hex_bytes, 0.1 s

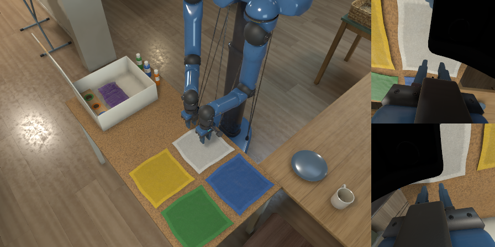R 1 1300 954, -1 100 0, -80 0 -60, 30. L 75 1299 853, 0 100 0, 80 0 59, 30. Base. Camera 1408, -2 81 59, 100 2 0

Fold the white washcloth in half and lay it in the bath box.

800800800800800800AF5800800800800800800AF27FD8B0800
